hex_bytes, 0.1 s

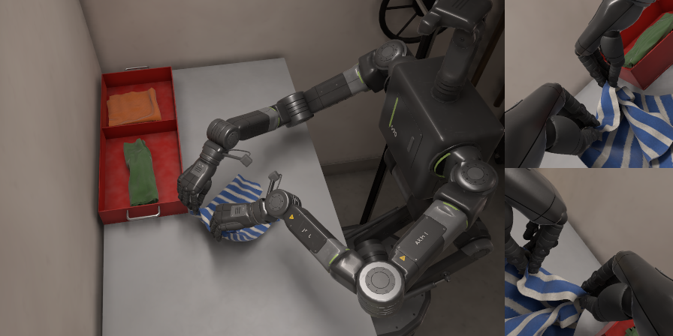R -156 1133 748, -15 95 -29, -60 -32 -73, 0, tips 14 43 124, 23 54 127, 5 43 123, -12 47 122, -28 49 109. L -83 1133 684, -33 94 2, 94 33 -7, 0, tips 16 -41 124, 23 -52 126, 4 -47 126, -12 -47 122, -28 -49 109. Base. Camera 1234, 0 79 62, 100 0 0

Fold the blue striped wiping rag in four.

8008398668247FB7FFFE98008008008008008008008008008008008008008008007BD7EC8527E47FF801FF0800800800800800800800800800800800800800800800800800800
